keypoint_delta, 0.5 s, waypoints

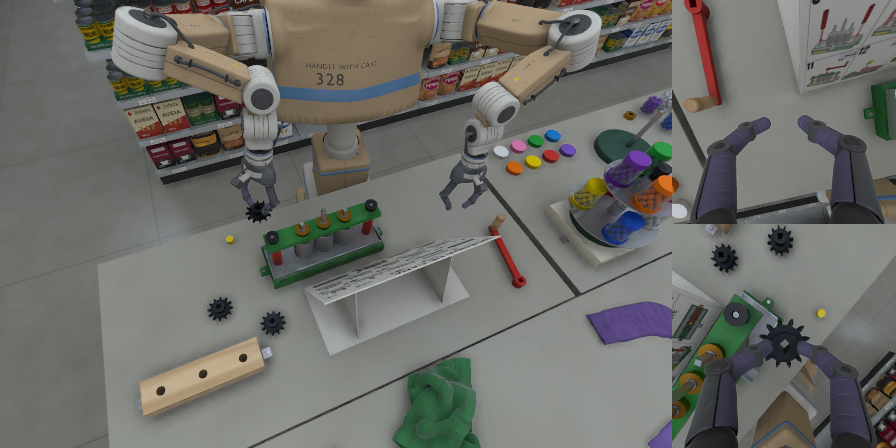R -171 736 524, -13 97 -19, -84 -1 54, 25, tips 0 -20 146, 0 21 146. L 368 797 585, 3 98 -19, -99 0 -16, 31, tips 0 24 146, 0 -23 146. Base. Camera 944, 3 84 54, 100 -3 0

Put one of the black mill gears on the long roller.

R653438494493500506514499482t500521491i500469486 L501500500496501500505501502t500500500i500500500 B500500500
